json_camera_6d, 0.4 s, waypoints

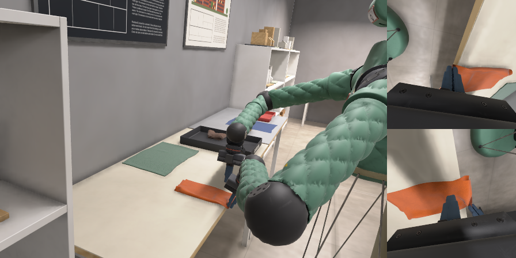R 146 220 1276, -19 98 4, 90 19 -40, 0. L 149 299 1173, -31 78 54, -84 -49 22, 2. Base. Camera 618, 8 -96 -28
{"right": {"position": [0.146, 0.220, 1.276], "rotation": [0.396, 0.040, 0.918, 0.899, 0.188, -0.396], "gripper": 0.000}, "left": {"position": [0.149, 0.299, 1.173], "rotation": [-0.437, 0.385, -0.813, -0.844, -0.487, 0.223], "gripper": 0.002}, "base": [0.000, 0.000, 0.000]}

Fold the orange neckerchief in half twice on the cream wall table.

{"right": {"position": [0.163, 0.228, 1.268], "rotation": [0.392, 0.040, 0.919, 0.898, 0.202, -0.391], "gripper": 0.000}, "left": {"position": [0.149, 0.299, 1.173], "rotation": [-0.436, 0.386, -0.813, -0.847, -0.482, 0.225], "gripper": 0.000}, "base": [0.000, 0.000, 0.000]}
